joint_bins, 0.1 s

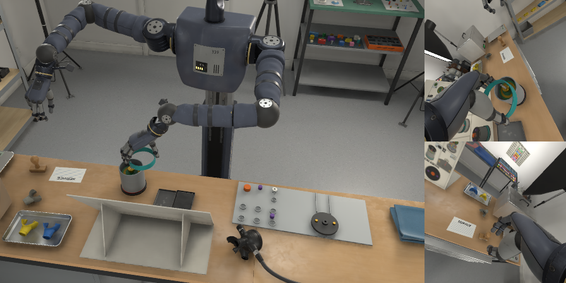R joints 61 103 -67 105 91 -46 5, 438 -540 234, 0 -1 -100, 100 0 0, 31, tips 14 24 124, 24 70 125, 6 70 125, -10 40 66, -21 39 59. L joints 83 10 -92 91 74 -50 15, 486 -141 173, -1 0 -100, -35 94 0, 93, tips 15 6 125, 20 -102 125, 4 -101 125, -12 -98 122, -28 -98 106. Torso joints 833. Base. Camera 1375 335 1112, -73 -18 -66, -26 96 3

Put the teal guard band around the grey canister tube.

128 128 128 128 128 128 128 84 128 128 128 128 128 128 128 128 128 128 128 128 128 128 128 126 119 128 117 128 129 125 207 128 128 128 128 128 128 128 128 128 128 128 128 128 128 128 128 128 128 128
